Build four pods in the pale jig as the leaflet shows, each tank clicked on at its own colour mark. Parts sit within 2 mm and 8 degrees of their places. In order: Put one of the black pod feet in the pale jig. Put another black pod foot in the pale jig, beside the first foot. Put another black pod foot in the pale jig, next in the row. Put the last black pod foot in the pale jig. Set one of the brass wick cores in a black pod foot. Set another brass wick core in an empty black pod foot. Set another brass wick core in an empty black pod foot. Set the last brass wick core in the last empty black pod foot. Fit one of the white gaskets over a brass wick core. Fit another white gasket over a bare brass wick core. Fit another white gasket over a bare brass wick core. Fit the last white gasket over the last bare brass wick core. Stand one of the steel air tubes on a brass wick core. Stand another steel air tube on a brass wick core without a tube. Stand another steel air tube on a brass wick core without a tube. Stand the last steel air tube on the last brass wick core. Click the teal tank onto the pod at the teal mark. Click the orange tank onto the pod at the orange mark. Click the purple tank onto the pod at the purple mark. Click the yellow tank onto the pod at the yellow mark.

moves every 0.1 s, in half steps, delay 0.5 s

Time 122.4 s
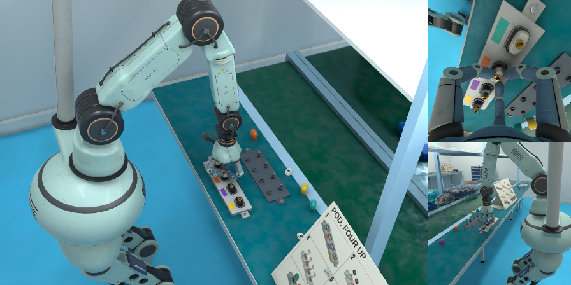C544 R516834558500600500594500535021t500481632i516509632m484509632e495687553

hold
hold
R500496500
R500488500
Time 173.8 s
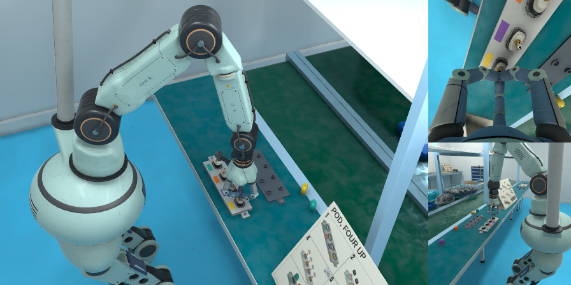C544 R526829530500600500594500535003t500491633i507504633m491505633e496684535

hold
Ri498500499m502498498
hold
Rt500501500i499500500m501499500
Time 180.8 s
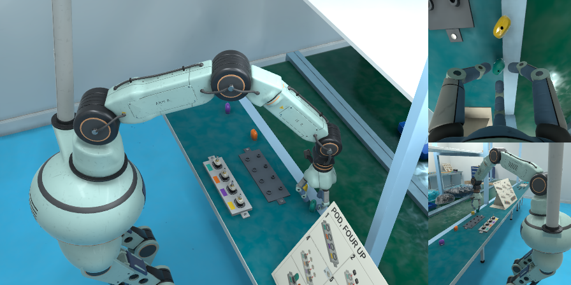C544 R584830527500600500598500482036t500474646i522513647m478513647e515714531

hold
hold
Rt500505500i495497500m504498500
hold
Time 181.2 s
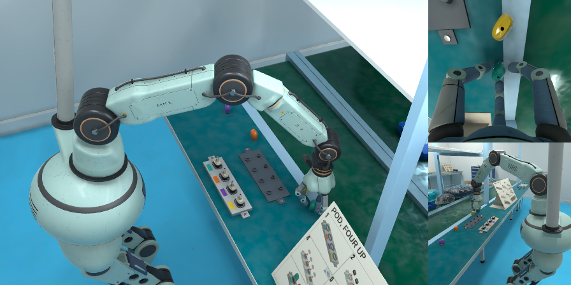C544 R584834527500600500598500481036t500474646i522513647m478513647e516717531

Rt500505500i495497500m505497500
Rt500505500i495497500m505497500
Rt500505500i495497500m505497500
Rt500501500i497499500m505497500
Rt500504498i494496497m506496497
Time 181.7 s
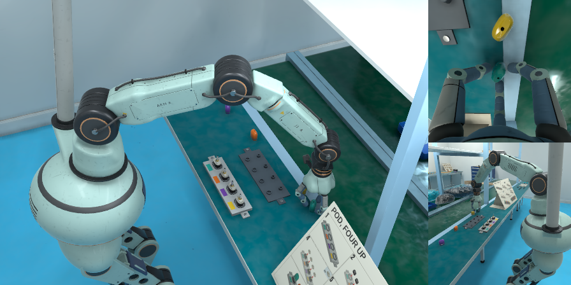C544 R584835527500600500598500481032t500476647i520512647m479512647e516717531

Rt500509495i488493493m512493493
Rt500514493i483490489m516491489
Ri486490491m513491492
Rt500515493i490490493m507491495
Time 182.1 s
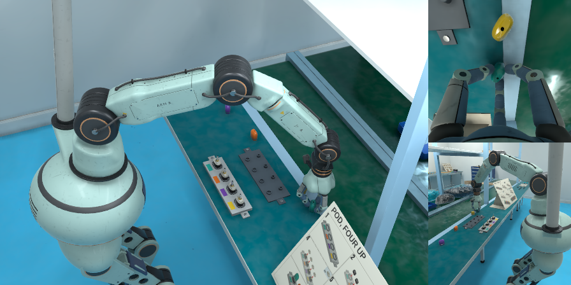C544 R584835527500600500598500481022t500480647i516509648m483510647e516717531

Rt500512495i495491496m501492498
Rt500510496i498491498m498492500
Rt500511495
Rt500513494i498491497
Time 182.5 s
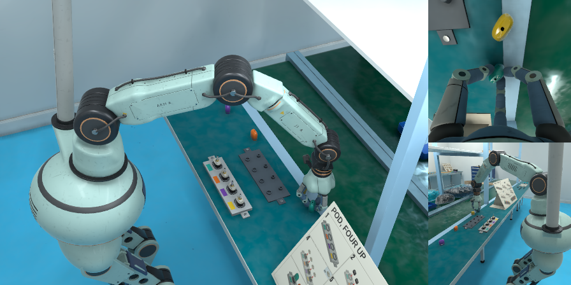C544 R584835527500600500598500481015t500480646i510509644m491509644e516717531

R500496500
R500486500
R495470503500498500500i498491497m498492499
R485454509500494500500
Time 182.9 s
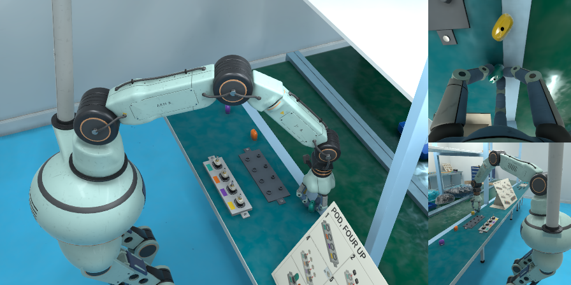C544 R584835527500600500598500481015t500480647i511509645m490509644e516717531

R467444520500488500500i499491498
R447442532500482500500i499490497m499492498
R430446544500476500500
R416458551500470503500t500515493i497489496m500490498
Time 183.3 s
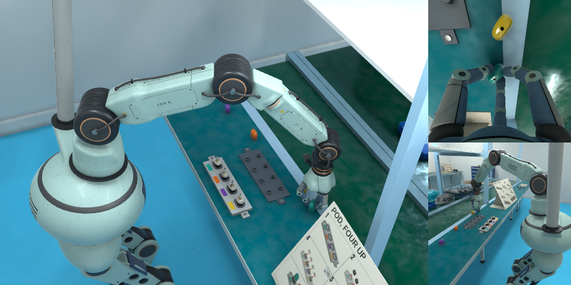C544 R584833527500600500598500482015t500480647i511508645m490509645e516716531

R410474554500468503500t500516492i495488495m501489497
R408490555500468503500
R408498555499468502500
R407500557500468500500i496488495
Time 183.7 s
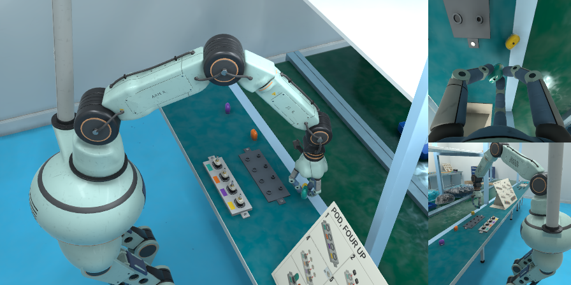C544 R576821533501600500600499492016t500479647i511508645m489508644e510703534

R407500557502470501500
R408500555500468503500t500515493i498490497m499492498
R410500556500468503500t500513494i499492498m499493499
R407500557502468501500i500492498m498494499
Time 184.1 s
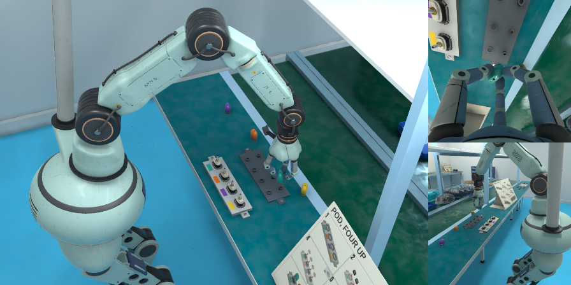C544 R556816544500600500599500516015t500479647i511507645m489507644e500689540

R410500554502470501500t500515493
R412500553500470500500t500514493i495496497m506491496
R424504547499472502500t500511495i495500498m510489494
R438510537500478503500t500508496i495503499m513487492
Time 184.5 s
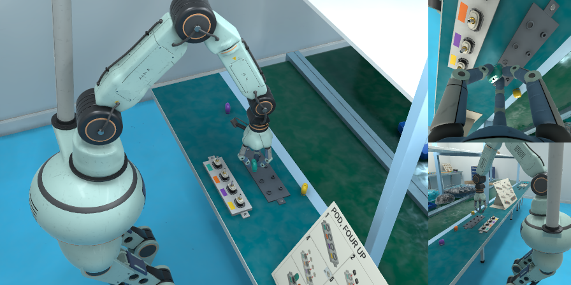C544 R536816557500600500592500539015t500479647i511507645m489507644e491681546

R457514525502486501500t500509496i494501499m516486491
R476514514502492501500i494501498m516486490
R489510507
Rm515486491
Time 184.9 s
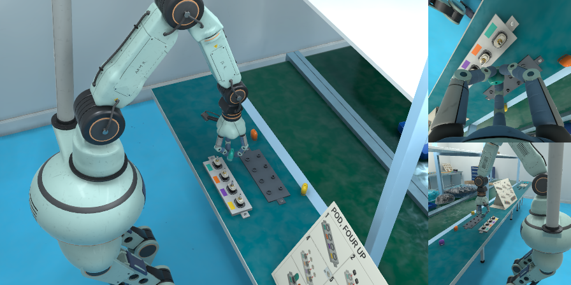C544 R517816568501600500581500559016t500485644i512501644m481509647e482675553

Ri493501498
Ri493502498m516485490
hold
R500500500500498500500i493502497m517486489
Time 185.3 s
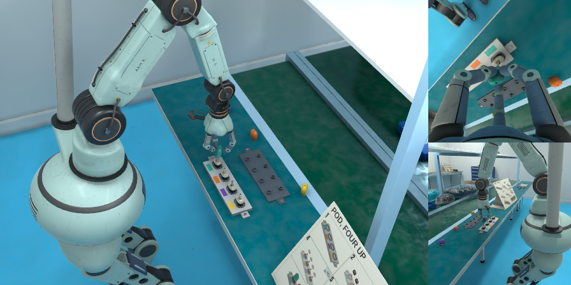C544 R509819573500600500575500566015t500485644i511502644m481509647e480675557

hold
R500500500501494498500
R500500500502490497500t499509496i493503498m519487489
R498500499502484494500
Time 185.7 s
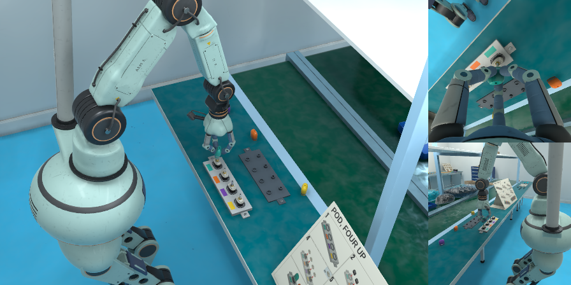C544 R509819573500600500575500566015t500485644i510503644m480508647e481675557

R496500499502478494500
R493500499503472492500t499508495i494503498
R496498499503470490500t499508495i494504498m520487488
R494500498503470490500t499508496i494504499
